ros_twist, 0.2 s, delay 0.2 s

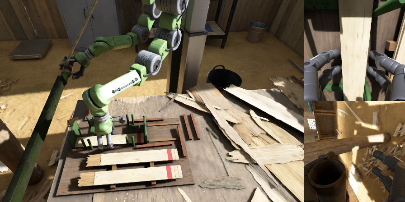R 611 -15 818, 87 4 -50, -50 -2 -87, 72, tips 18 -44 147, 18 44 146, -18 44 146, -18 -44 146. L 459 483 750, 1 0 -100, 23 97 0, 56, tips 18 36 146, 18 -36 147, -18 -36 146, -18 36 147. Base. Camera 413 994 1438, -21 -69 -69, -95 30 0

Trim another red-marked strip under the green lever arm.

right_twist: {linear: {x: 0.000, y: 0.000, z: 0.000}, angular: {x: 0.00, y: 0.00, z: 0.00}}
right_gripper: {position: 0.071}
right_thumb: {thumb_x: 0.000, thumb_y: 0.000, thumb_z: 0.000}
right_index: {index_x: 0.000, index_y: 0.000, index_z: 0.000}
right_middle: {middle_x: 0.000, middle_y: 0.000, middle_z: 0.000}
right_ring: {ring_x: 0.000, ring_y: 0.000, ring_z: 0.000}
left_twist: {linear: {x: -0.017, y: 0.021, z: 0.114}, angular: {x: 0.00, y: 0.00, z: 0.00}}
left_gripper: {position: 0.057}
left_thumb: {thumb_x: 0.000, thumb_y: 0.000, thumb_z: 0.000}
left_index: {index_x: 0.000, index_y: 0.000, index_z: 0.000}
left_middle: {middle_x: 0.000, middle_y: 0.000, middle_z: 0.000}
left_ring: {ring_x: 0.000, ring_y: 0.000, ring_z: 0.000}
cmd_vel: {linear: {x: 0.000, y: 0.000}, angular: {z: 0.00}}
